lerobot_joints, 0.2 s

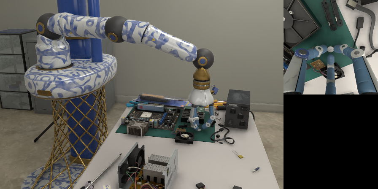R joints -71 84 32 33 -35 68 62, 181 635 22, 0 0 -100, 89 45 0, 18, tips 0 -18 146, 14 8 146, -14 8 146. Torso joints 469. Camera 1198 653 497, -92 -21 -33, -22 98 -1
{"j1.pos": -70.6, "j2.pos": 83.9, "j3.pos": 32.0, "j4.pos": 33.3, "j5.pos": -34.9, "j6.pos": 68.2, "j7.pos": 62.5, "grip.pos": 12, "thumb_x.pos": 0.0, "thumb_y.pos": -17.7, "thumb_z.pos": 146.4, "index_x.pos": 14.4, "index_y.pos": 8.1, "index_z.pos": 146.2, "middle_x.pos": -14.1, "middle_y.pos": 8.3, "middle_z.pos": 146.4, "t1.pos": 468.5}

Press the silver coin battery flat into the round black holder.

{"j1.pos": -70.7, "j2.pos": 84.2, "j3.pos": 31.9, "j4.pos": 33.1, "j5.pos": -34.9, "j6.pos": 68.1, "j7.pos": 62.5, "grip.pos": 14, "thumb_x.pos": 0.0, "thumb_y.pos": -18.7, "thumb_z.pos": 146.5, "index_x.pos": 15.0, "index_y.pos": 8.7, "index_z.pos": 146.6, "middle_x.pos": -14.8, "middle_y.pos": 8.9, "middle_z.pos": 146.7, "t1.pos": 468.5}
